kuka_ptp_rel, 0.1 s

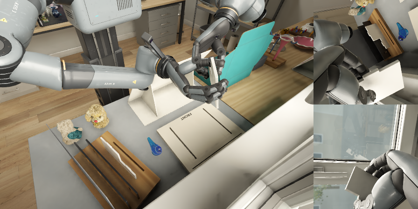R joints 60 50 -88 109 -35 -73 -122, 622 -27 438, 73 57 37, 68 -60 -42, 33, tips 17 20 123, 26 72 124, 6 68 124, -15 74 120. L joints 46 55 -40 97 -76 59 50, 569 37 386, 71 -46 -54, 68 65 34, 18, tips 17 -30 123, 25 -64 125, 6 -64 125, -14 -64 121. Torso joints 793. Base. Camera 755 -336 665, -51 45 -73, 66 75 0

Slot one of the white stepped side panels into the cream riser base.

R: GRIP(18.7)
L: PTP_REL {A1 0.00, A2 -0.04, A3 -0.02, A4 -0.05, A5 -0.01, A6 -0.01, A7 -0.03}
L: GRIP(13.8)
L: SET_thumb({thumb_x 0.2, thumb_y -3.4, thumb_z -0.3})
L: SET_index({index_x 0.3, index_y 4.3, index_z -0.2})
L: SET_middle({middle_x 0.0, middle_y 3.2, middle_z -0.1})
L: SET_ring({ring_x 0.4, ring_y 3.5, ring_z -0.1})
